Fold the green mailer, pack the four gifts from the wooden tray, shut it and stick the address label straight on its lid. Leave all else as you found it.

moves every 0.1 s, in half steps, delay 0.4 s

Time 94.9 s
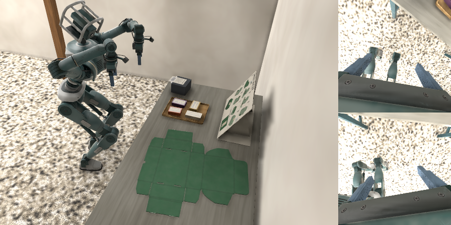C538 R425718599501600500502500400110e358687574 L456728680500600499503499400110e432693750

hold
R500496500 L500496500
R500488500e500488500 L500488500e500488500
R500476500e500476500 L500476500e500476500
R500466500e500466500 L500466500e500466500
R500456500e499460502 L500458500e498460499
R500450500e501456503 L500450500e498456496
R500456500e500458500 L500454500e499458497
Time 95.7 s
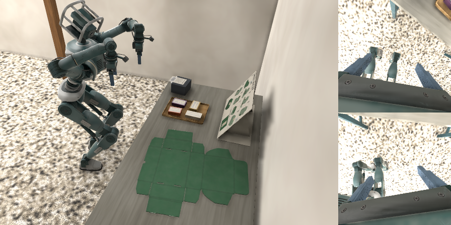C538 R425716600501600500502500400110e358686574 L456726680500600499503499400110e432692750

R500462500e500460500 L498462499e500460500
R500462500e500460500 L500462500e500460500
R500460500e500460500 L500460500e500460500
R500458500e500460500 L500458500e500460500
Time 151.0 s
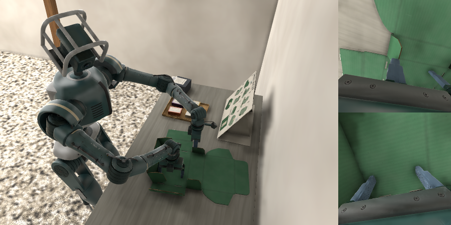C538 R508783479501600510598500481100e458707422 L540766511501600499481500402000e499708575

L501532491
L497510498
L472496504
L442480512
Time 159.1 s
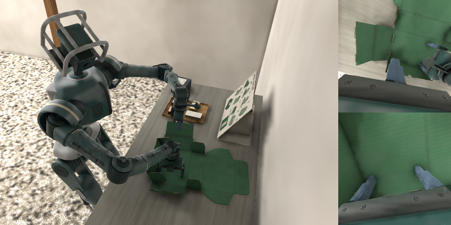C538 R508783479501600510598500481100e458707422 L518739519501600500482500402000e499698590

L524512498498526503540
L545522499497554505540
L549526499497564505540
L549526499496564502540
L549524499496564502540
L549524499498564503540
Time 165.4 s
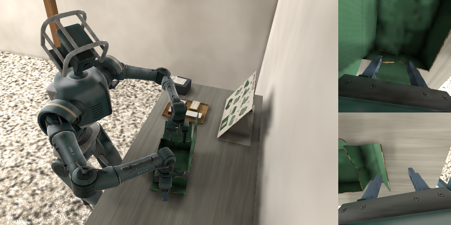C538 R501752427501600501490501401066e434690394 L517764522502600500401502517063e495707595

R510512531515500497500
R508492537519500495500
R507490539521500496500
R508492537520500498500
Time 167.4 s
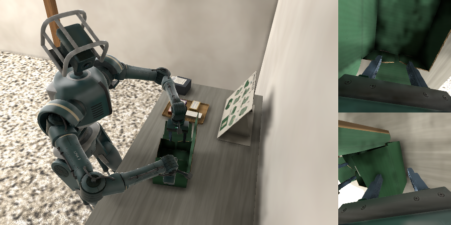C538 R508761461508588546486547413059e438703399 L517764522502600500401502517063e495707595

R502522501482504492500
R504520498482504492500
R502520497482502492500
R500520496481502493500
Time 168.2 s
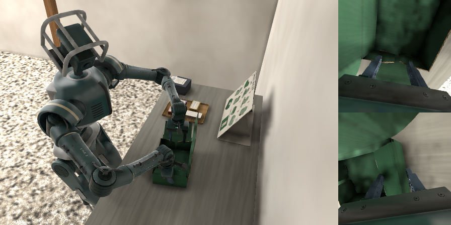C538 R509772468520596521485524404056e445703405 L517765522502600499402502517063e495707595

R501520491482502492500
R501520491483500493500
R501520491483500493500
R500514488489500496500
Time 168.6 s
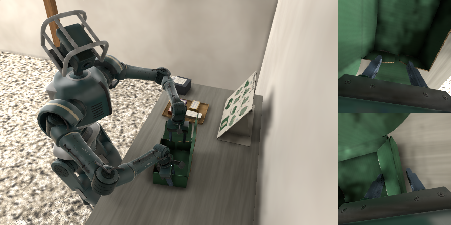C538 R509776466526596508485512402056e447703407 L517765522502600499402502517063e495707595

R501506487496500500460
R502504489499500502460
R500502493499500502460
R500502493499502502460
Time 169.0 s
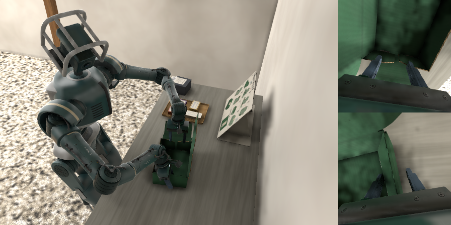C538 R509780465532595496485501401056e448705409 L517765522502600499402502517063e495707595

R501502491497502501462
hold
hold
hold
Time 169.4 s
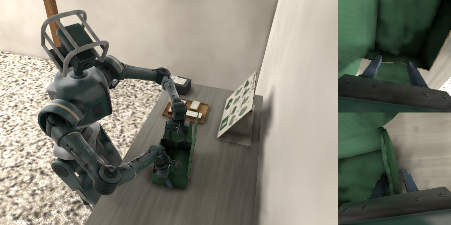C538 R509780464532595496485501401034e448705409 L517764522502600499402502517064e495707595

hold
hold
R503498506503498499500
hold
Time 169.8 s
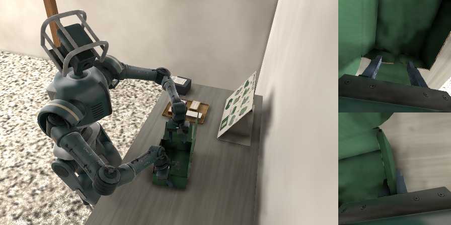C538 R508780462532595494484499401009e448705408 L517765522502600500402502517064e495707595

hold
hold
hold
hold
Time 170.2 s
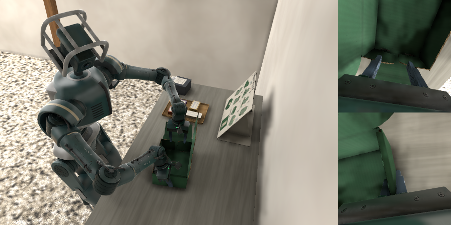C538 R508780462532595493484498401009e448705408 L517765522502600499402502517064e495707595

R505506503500498484508e492502493
R505512499498498471500
R505514499498498476508
R503520499
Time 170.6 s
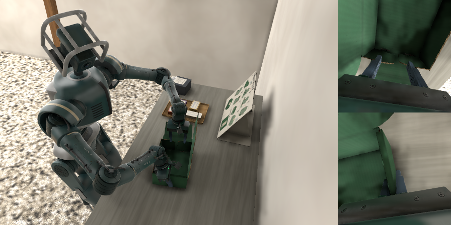C538 R508780462532595493484498401009e448705409 L517765522502600499402502517064e495707595

R500526500
R500530500
R498532499
hold
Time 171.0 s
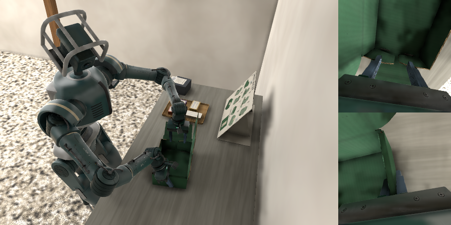C538 R509781462542591493484500401009e446705407 L517765522502600499402502517064e495707595

R497530501
hold
hold
R497522501499498497490 L500514488
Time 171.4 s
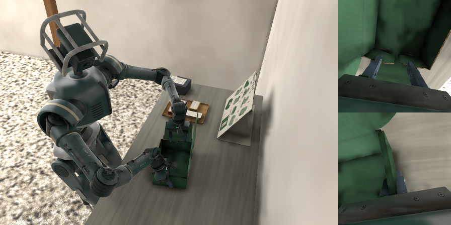C538 R509781462543590493483500401010e446706407 L517765522501600499402502517063e495707594

R497518501 L497506477501500503503
R497516501 L491480483
L483450502501496503500e506474506
L479438525499474502500e499470530
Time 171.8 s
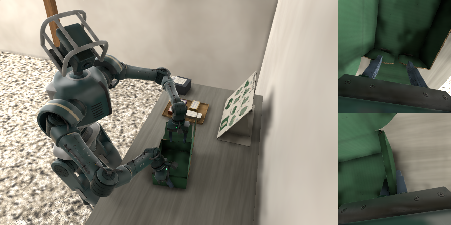C538 R509781462543590492484500401010e446706407 L517765522501600500401501517063e495707594

L482450543499450502500e490478545
L496468558501438503500
L512482567502434501500
L520494572500432500500
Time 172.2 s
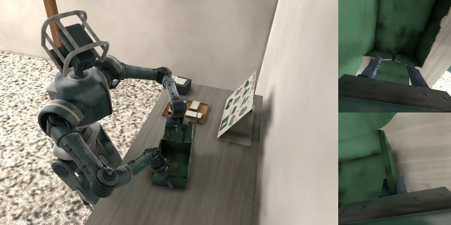C538 R509781462543590493484500401009e446706407 L514757520500600500401500513066e496705593

L526498574500432500500
L528498570499434502500
L528500570501432503500
L527500572502432501500
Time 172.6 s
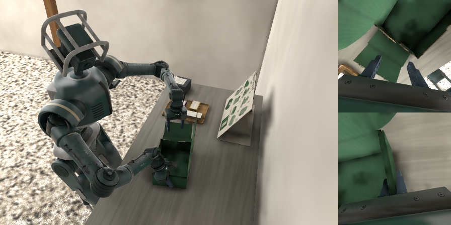C538 R509781462543590493484500401009e446706407 L514751534501600500406500466066e493701604

L526500571500434500500
L527500572500434500500
L525508568502438501500
L518534548500456500500e481498521
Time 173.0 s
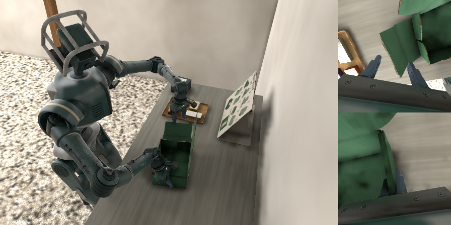C538 R509781462543590493484500401009e446706407 L520750550500600500435500424066e486700616

L509560524500478500500e490506508
L506572510
L501570498500498500500
L498540483493500500500
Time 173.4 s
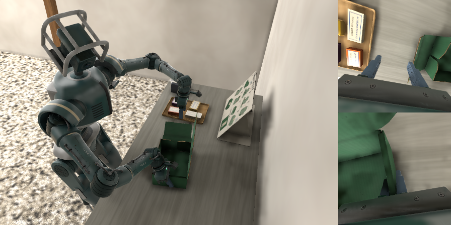C538 R509781462543590493484500401009e446706407 L525752565500600500478500403066e480699624

L496506467483500502500
L496492460480500502500
L496490460480500502500
L494490459479500504500
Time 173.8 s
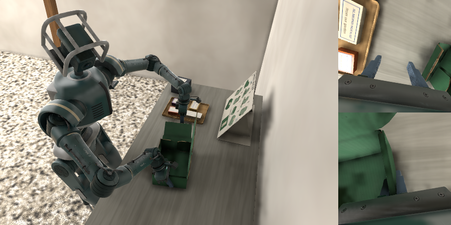C538 R509781462543590493484500401009e446706407 L526766566499600499484499401066e478702624

L494492459479500504500
L494492459479500504500
L496490460480500502500
L496492460480500502500
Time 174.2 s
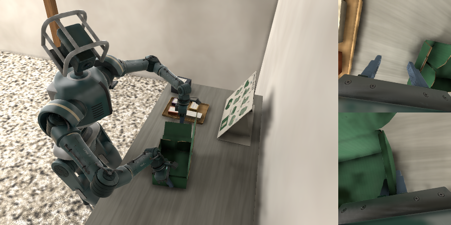C538 R509781462543590493484500401009e446706407 L525765558498599484484484403066e478703624

L494494459479500504500
L494492459479500504500
L493492456482500503500
L491490444487500502500
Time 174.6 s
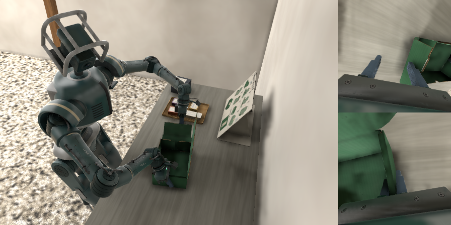C538 R509781462543590493484500401009e446706407 L523762549496595469485468406066e478704624

L488490430
L489496428497502501500e530510462
L491506432499500502490
L492522439502500501500
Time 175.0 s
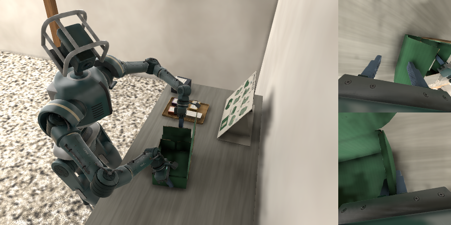C538 R509781462543590493484500401009e446706407 L521760539493589455486455412066e478706623

L491534444505500499500
L494540464512498491500
L496538479519494483500
L498528492519494483500
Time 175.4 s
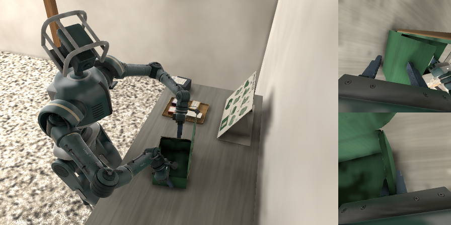C538 R509781462543590493484500401009e446706407 L519760524493588454486453413059e483709616

L499522497516496484500
L502520501515496486500
L502518501514498488500
L502518504514498488500
